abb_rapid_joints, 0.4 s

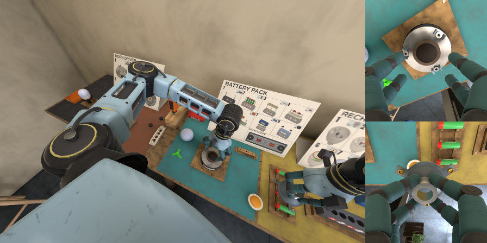R joints 86 53 -84 123 -91 93 -36, 394 -163 197, 0 0 -100, 26 -96 0, 10, tips 19 -15 129, 19 11 130, -19 11 130, -19 -13 130. L joints 87 40 -101 117 -98 80 -27, 393 107 117, 0 0 -100, -25 -97 0, 59, tips 19 38 131, 19 -38 131, -19 -37 131, -19 37 131. Torso joints 726. Base. Head 41 50. Camera 111 50 619, 48 42 -77, 66 -75 0
T_ROB_R: MoveAbsJ [85.9,53.0,-84.3,122.6,-90.9,93.1,-35.9], vmax, fine, tool0;
T_ROB_R: g_MoveTo 9.9;
T_ROB_R: Set_thumb [18.6,-15.0,129.0];
T_ROB_R: Set_index [18.6,11.2,130.1];
T_ROB_R: Set_middle [-18.6,10.8,129.9];
T_ROB_R: Set_ring [-18.6,-13.4,130.2];
T_ROB_L: MoveAbsJ [87.2,40.2,-100.8,116.7,-98.0,79.8,-27.1], vmax, fine, tool0;
T_ROB_L: g_MoveTo 59.2;
T_ROB_L: Set_thumb [18.6,37.8,131.2];
T_ROB_L: Set_index [18.6,-37.6,131.1];
T_ROB_L: Set_middle [-18.6,-37.5,130.9];
T_ROB_L: Set_ring [-18.6,37.3,130.9];
Set_torso [725.9];
Set_base [0.0,0.0,0.0];
Set_head [41.4,50.3];

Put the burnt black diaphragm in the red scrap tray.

T_ROB_R: g_MoveTo 0.0;
T_ROB_R: Set_thumb [18.6,-6.2,125.2];
T_ROB_R: Set_index [19.6,-7.9,121.0];
T_ROB_R: Set_middle [-17.6,-7.3,120.8];
T_ROB_R: Set_ring [-17.6,8.3,118.6];
T_ROB_L: MoveAbsJ [83.4,38.6,-103.4,114.2,-102.6,76.4,-26.9], vmax, fine, tool0;
T_ROB_L: g_MoveTo 58.9;
T_ROB_L: Set_thumb [18.6,37.6,130.7];
T_ROB_L: Set_index [18.6,-37.9,131.2];
T_ROB_L: Set_middle [-18.6,-37.5,130.8];
T_ROB_L: Set_ring [-18.6,37.5,131.6];
Set_base [-0.1,0.0,0.0];
Set_head [41.3,50.3];
